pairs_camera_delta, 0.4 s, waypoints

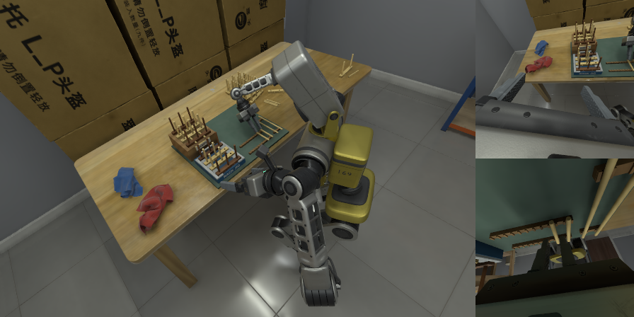R 103 -156 1273, 53 82 23, 72 -58 38, 20. L 9 57 713, -62 1 78, 75 -28 60, 110. Base. Camera 912, -13 -66 -74

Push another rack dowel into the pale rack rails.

R: position x=+13 y=+23 z=+17 rotation rx=-0.7 ry=+1.3 rz=+0.4 | L: position x=+0 y=+0 z=+0 | base forward=+0 left=+0 turn_left=+0.0
